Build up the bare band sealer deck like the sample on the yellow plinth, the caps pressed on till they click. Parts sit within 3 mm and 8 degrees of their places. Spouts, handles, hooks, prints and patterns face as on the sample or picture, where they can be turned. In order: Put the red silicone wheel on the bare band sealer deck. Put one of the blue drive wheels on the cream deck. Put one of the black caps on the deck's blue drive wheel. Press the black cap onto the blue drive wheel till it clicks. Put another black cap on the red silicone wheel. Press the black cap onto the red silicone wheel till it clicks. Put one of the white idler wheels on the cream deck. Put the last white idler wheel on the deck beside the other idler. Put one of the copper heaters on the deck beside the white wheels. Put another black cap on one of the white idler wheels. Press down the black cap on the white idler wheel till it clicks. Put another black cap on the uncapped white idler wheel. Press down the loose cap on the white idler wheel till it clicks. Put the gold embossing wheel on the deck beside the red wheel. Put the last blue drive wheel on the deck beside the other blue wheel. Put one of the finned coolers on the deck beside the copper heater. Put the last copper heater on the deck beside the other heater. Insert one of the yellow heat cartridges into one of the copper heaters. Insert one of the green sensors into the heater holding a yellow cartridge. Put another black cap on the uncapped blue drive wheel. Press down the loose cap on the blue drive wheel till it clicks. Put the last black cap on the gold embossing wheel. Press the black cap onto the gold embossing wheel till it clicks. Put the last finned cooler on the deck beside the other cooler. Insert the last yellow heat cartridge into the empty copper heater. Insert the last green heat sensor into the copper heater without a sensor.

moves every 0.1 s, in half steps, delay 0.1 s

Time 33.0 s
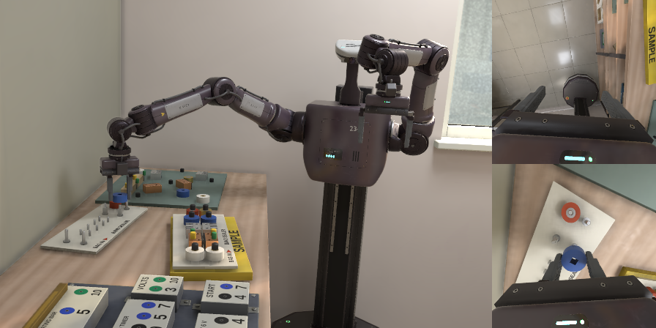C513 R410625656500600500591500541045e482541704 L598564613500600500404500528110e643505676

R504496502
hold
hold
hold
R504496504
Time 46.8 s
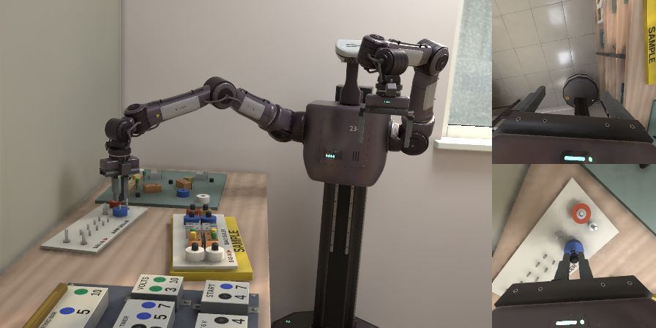C513 R410626656500600500578500563016e483542702 L598564613500600500404500528110e643505676

hold
hold
hold
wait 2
R504496504
hold
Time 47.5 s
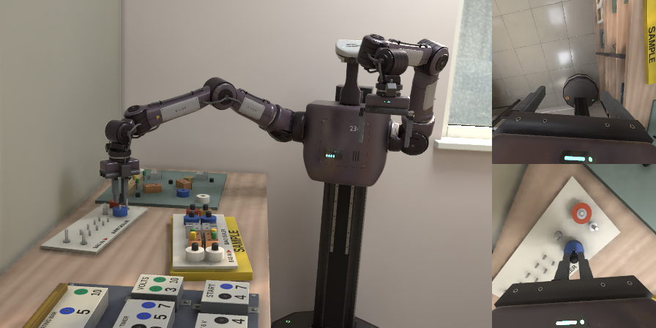C513 R410626656500600500577500563016e482543702 L598564613500600500404500528110e643505676

hold
hold
R504502502
R504506500
R502506502
R502506502
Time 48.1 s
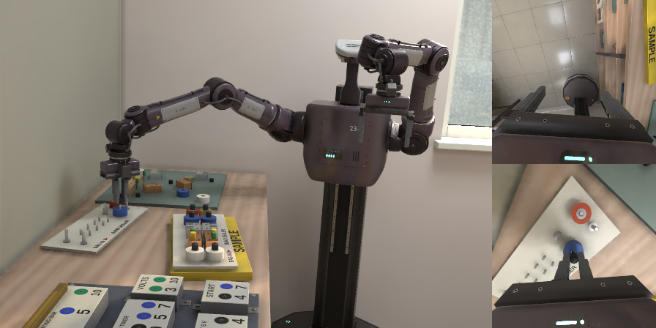C513 R411627656500600500577500563016e482543702 L598564613500600500404500528110e643505676

R504510502
R504510502
R504508502
hold
hold
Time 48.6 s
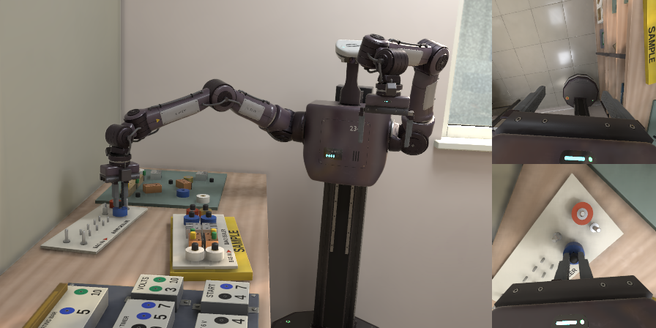C513 R410630656500600500578500563016e482544701 L598564613500600500404500528110e643505676

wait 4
R506496500
hold
hold
hold
R506496502500500500510
hold
hold
hold
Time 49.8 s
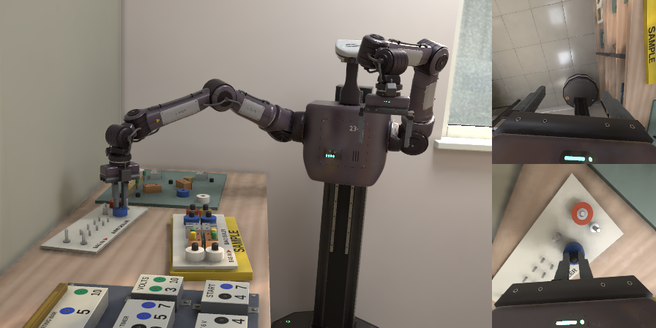C513 R410630656500600500578500563016e482544701 L598564613500600500404500528110e643505676

hold
hold
R502494502
R502486502
R504478502
